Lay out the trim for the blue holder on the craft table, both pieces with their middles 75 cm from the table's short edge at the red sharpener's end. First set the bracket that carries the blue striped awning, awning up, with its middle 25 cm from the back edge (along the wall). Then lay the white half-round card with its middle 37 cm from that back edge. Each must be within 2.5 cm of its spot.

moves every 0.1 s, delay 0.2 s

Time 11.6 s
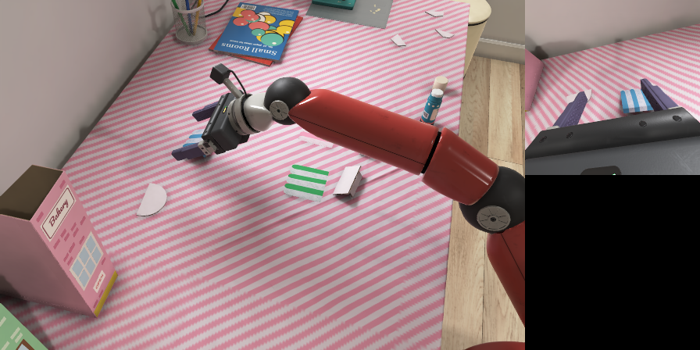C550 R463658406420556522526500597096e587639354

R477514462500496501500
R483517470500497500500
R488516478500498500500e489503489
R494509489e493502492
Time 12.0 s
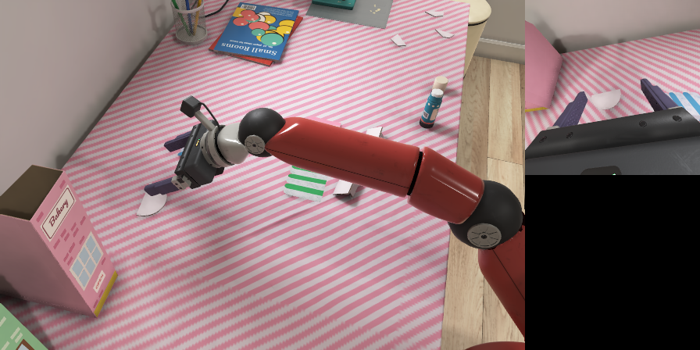C550 R452663389418555516520500598096e582639349

Re496502497
hold
hold
hold
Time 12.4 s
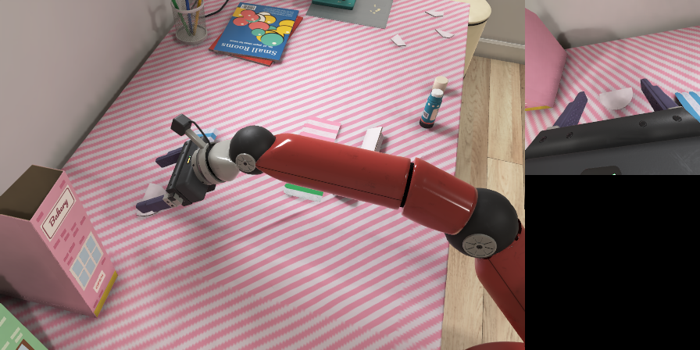C550 R449666385418555515518500598096e579640345

hold
R495507501500500500492
R490515502500499500500
R487521502
R490518502
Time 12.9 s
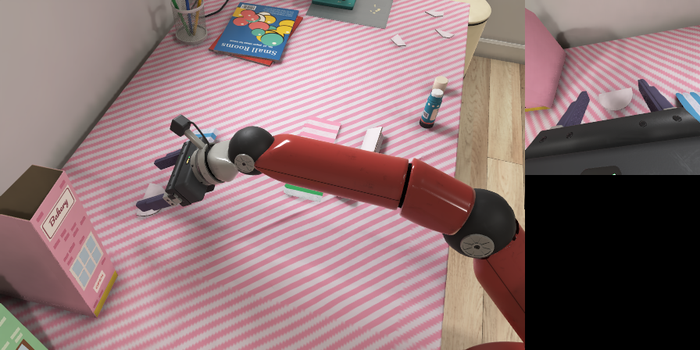C550 R447669385418556515518500598088e577642346

R493514501
R495510501
R498505500
hold
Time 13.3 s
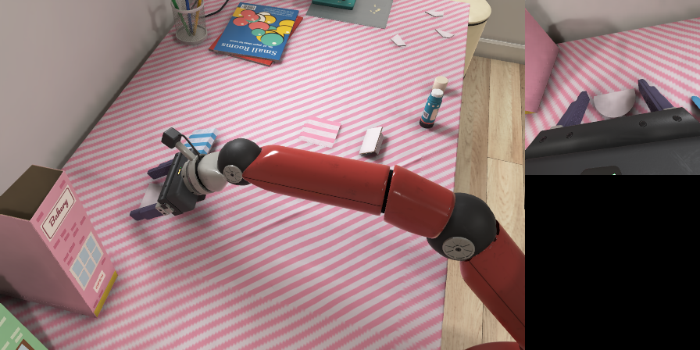C550 R443676386418556515518500598088e574645347

hold
hold
R501499500500500500486
hold
hold
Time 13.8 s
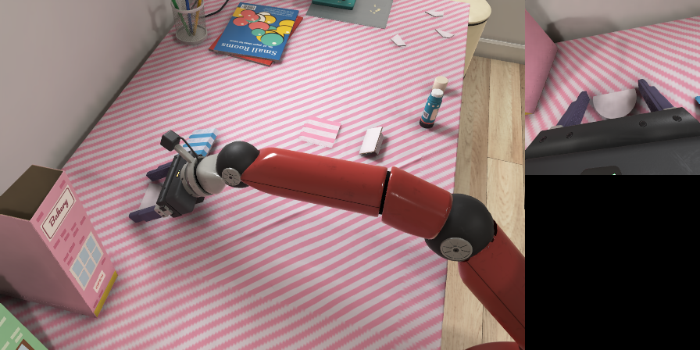C550 R443677386418555515518500598088e574646347

hold
R501496501
R501489501
R501483500
